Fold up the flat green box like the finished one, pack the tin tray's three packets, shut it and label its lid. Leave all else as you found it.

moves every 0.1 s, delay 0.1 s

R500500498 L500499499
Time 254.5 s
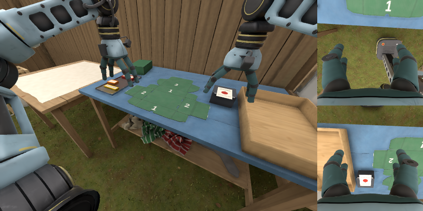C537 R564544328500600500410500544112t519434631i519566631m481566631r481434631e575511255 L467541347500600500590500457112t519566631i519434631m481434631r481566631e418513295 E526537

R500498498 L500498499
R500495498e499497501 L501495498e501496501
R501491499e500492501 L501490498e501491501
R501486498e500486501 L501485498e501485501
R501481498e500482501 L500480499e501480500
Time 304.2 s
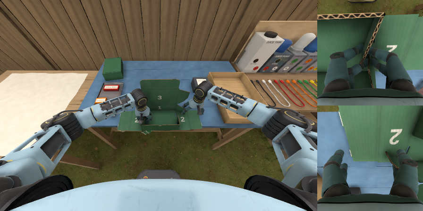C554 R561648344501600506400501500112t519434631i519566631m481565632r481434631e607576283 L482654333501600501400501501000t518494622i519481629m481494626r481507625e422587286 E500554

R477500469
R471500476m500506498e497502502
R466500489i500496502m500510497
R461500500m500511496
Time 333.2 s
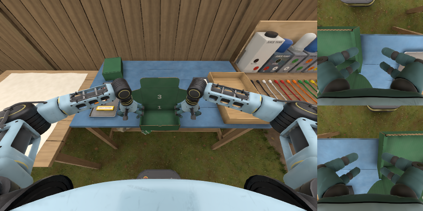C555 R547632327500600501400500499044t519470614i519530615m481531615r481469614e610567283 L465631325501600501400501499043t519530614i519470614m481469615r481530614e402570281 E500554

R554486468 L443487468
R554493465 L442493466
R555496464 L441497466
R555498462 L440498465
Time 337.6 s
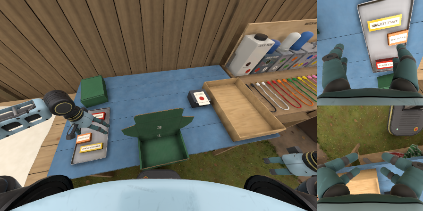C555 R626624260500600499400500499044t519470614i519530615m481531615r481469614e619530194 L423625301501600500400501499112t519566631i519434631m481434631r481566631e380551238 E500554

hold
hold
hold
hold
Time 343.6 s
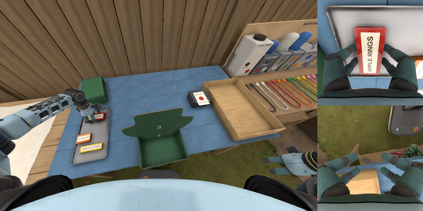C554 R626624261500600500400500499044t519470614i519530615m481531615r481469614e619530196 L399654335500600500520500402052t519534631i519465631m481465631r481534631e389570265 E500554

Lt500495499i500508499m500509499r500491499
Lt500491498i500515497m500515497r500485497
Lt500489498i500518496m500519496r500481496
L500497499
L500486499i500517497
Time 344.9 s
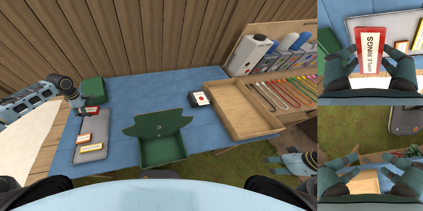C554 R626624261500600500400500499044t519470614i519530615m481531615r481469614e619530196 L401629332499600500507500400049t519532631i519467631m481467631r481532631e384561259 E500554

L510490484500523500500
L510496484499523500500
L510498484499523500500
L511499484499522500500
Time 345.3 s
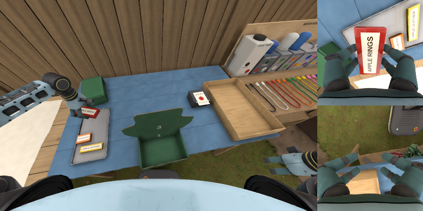C554 R626624261500600500400500499044t519470614i519530615m481531615r481469614e619530196 L405625327500600500479500402049t519532631i519467631m481467631r481532631e383558255 E500554

L511499484500522500500
L511500484500522500500
L511500484500523499500
L510500484500523499500
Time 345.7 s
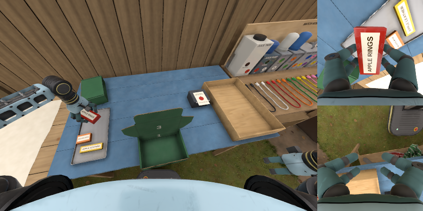C554 R626624261500600500400500499044t519470614i519530615m481531615r481469614e619530196 L409625322499600500453500412049t519532631i519467631m481467631r481532631e381557252 E500554

L510499484500523500500
L510499484499522500500
L511499484499522500500
L510500484500522500500
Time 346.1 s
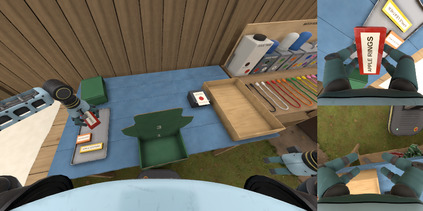C554 R626624261500600500400500499044t519470614i519530615m481531615r481469614e619530196 L412625316500600500431500428049t519532631i519467631m481467631r481532631e381556249 E500554

L510500484500523500500
L511500484500523500500
L511499485499523500500
L511499485499522500500
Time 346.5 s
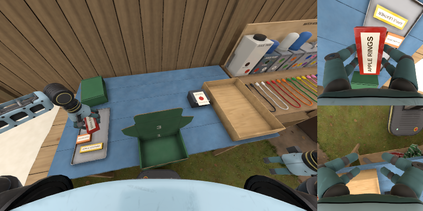C554 R626624261500600500400500499044t519470614i519530615m481531615r481469614e619530196 L416625311500600501413500450049t519532631i519467631m481467631r481532631e380554246 E500554

L510499485500522500500
L510499484500522499500
L510498484500523499500
L511497484500523500500
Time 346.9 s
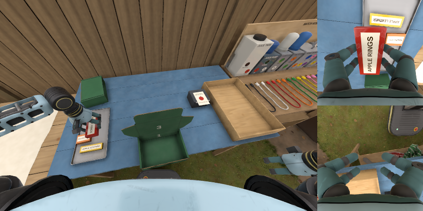C554 R626624261500600500400500499044t519470614i519530615m481531615r481469614e619530196 L420625306500600500403500475049t519532631i519467631m481467631r481532631e379553244 E500554

L510496485500521500500
L507497490500515500500
L503498495
hold
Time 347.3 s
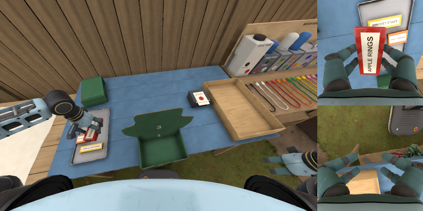C554 R626624261500600500400500499044t519470614i519530615m481531615r481469614e619530196 L423624302500600501400500498049t519532631i519467631m481467631r481532631e379551241 E500554

hold
hold
B496499503
B484496513
B469492526
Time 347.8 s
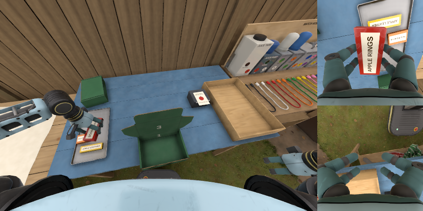C555 R626624261500600500400500499044t519470614i519530615m481531615r481469614e619530196 L423624301500600500400500499049t519532631i519467631m481467631r481532631e379551241 E500554

B457488536
B451486541
B452486541
B460488534
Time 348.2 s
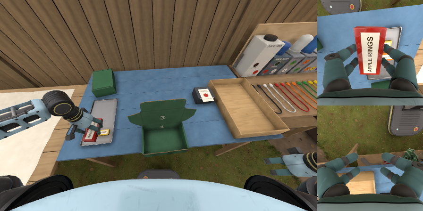C554 R626624261500600500400500499044t519470614i519530615m481531615r481469614e619530195 L423624301500600501400500499049t519532631i519467631m481467631r481532631e379551240 E500554

L501501505499500500500 B473492523
B488497510
hold
hold
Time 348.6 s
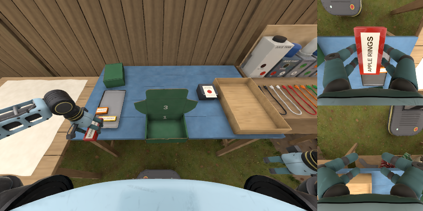C554 R626625263500600500400500499044t519470614i519530615m481531615r481469614e618531199 L423624302500600501400500499049t519532631i519467631m481467631r481532631e378552244 E500554

hold
L500499497
hold
hold
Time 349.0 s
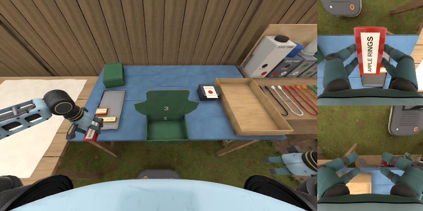C555 R626624261500600500400500499044t519470614i519530615m481531615r481469614e619530196 L423624301500600500400500499049t519532631i519467631m481467631r481532631e379551241 E500554

hold
hold
hold
hold
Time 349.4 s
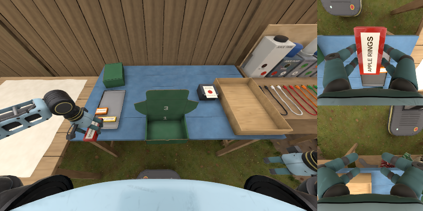C554 R626624261500600500400500499044t519470614i519530615m481531615r481469614e619530196 L423624301500600500400500499049t519532631i519467631m481467631r481532631e379551241 E500554

hold
L518500510
L536501519500499500500
L553502521
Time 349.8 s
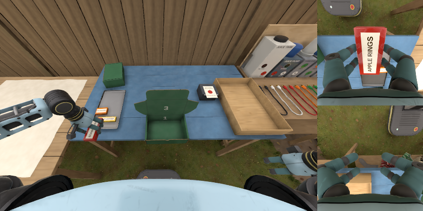C554 R626624261500600500400500499044t519470614i519530615m481531615r481469614e619530197 L424624302500600500400500499049t519532631i519467631m481467631r481532631e379552243 E500554

L560502516
L564502509501499500500
L565502505
L564502504
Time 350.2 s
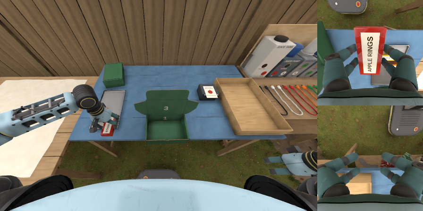C555 R626624261500600500400500499044t519470614i519530615m481531615r481469614e619530196 L444625308500600500400500498049t519532631i519467631m481467631r481532631e386564260 E500554

L564502504e540523546
L564502504e544520543
L564502503e548517540
L565502502500499499500
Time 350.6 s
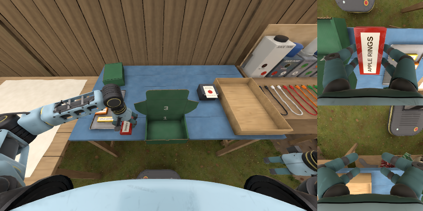C554 R626624261500600500400500499044t519470614i519530615m481531615r481469614e618530196 L467626311499600500400499497049t519532631i519467631m481467631r481532631e399573276 E500554

L564503502
L564502502
L564502502
L564502502
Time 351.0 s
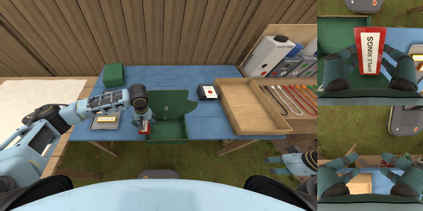C555 R626625261500600500400500499044t519470614i519530615m481531615r481469614e618530196 L489627312499600500400499496049t519532631i519467631m481467631r481532631e417579289 E500554

L563503502
L562504503
L558507502
L545516502
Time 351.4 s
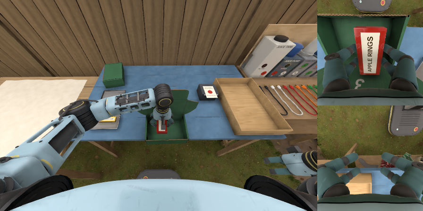C555 R626625261500600500400500499044t519470614i519530615m481531615r481469614e618530196 L512628313499600499400499496049t519532631i519467631m481467631r481532631e439581295 E500554

L530527501
L515538500
L504544500
L499544499
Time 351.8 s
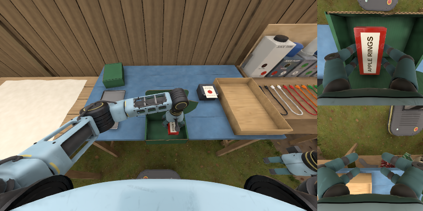C555 R625625261500600500400500499044t519470614i519530615m481531615r481469614e618530196 L525637314499600500400499496049t519532631i519467631m481467631r481532631e452582294 E500554

L497540500
L498532500
L498524499
L499514499e502501499
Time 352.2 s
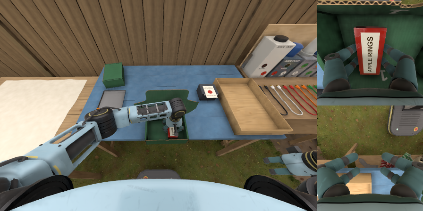C555 R626625261500600500400500499044t519470614i519530615m481531615r481469614e618530196 L526651314500600500400500496049t519532631i519467631m481467631r481532631e453587291 E500554

hold
hold
hold
hold
